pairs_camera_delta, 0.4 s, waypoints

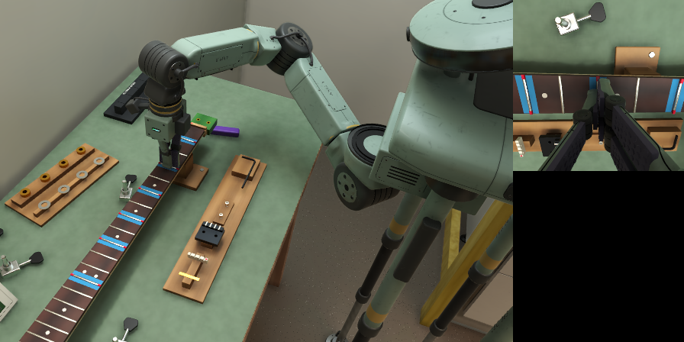R -193 -23 1038, -10 70 71, 34 -65 69, 0. Base. Camera 1750, 9 -70 -71

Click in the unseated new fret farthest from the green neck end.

position x=+13 y=-31 z=+16 rotation rx=+0.1 ry=+0.3 rz=-0.4 grip=+1 | base forward=+0 left=+0 turn_left=+0.0
